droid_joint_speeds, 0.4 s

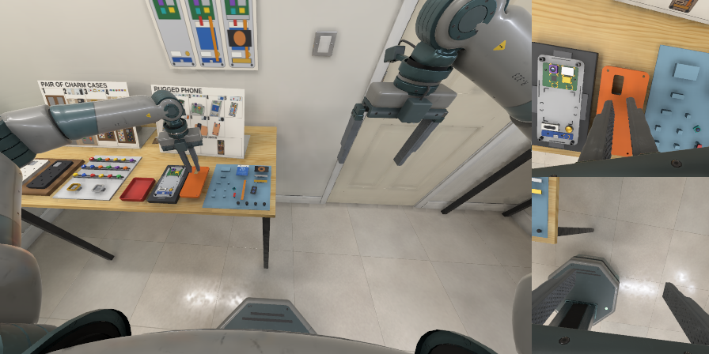R joints 91 46 -59 123 -71 115 -98, 467 -234 1088, 0 0 -100, 0 -100 0, 128. L joints 91 50 -97 100 -91 84 -112, 615 316 875, 1 1 -100, 31 -95 -1, 19. Torso joints 658. Base. Camera 134 4 1380, 66 3 -75, 5 -100 0

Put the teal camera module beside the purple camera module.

[0.00, 0.00, 0.00, 0.00, 0.00, 0.00, 0.00, 0.00, -0.07, -0.32, 0.02, 0.22, -0.07, -0.01, 1.13, 0.85, 0.000, 0.000, 0.000, 0.000]
